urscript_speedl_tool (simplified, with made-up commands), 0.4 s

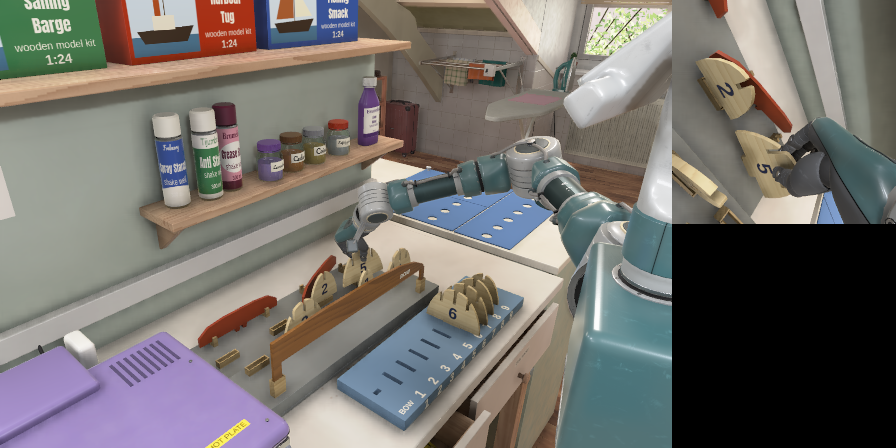R 60 595 1082, 36 87 34, -83 13 55, 0, tips 16 40 124, 21 57 127, 4 53 125, -12 49 121, -28 60 110. Base. Camera 686, 0 42 91, 100 0 0

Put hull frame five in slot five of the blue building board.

speedl(in_tool([-0.082, -0.056, -0.176, -0.12, -0.02, -0.17]), a=5)
rq_move(255)
set_thumb([0.000, 0.000, 0.000])
set_index([0.000, 0.000, 0.000])
set_middle([0.000, 0.000, 0.000])
set_ring([0.000, 0.000, 0.000])
set_little([0.000, 0.000, 0.000])
set_base([0.000, 0.000, 0.000])
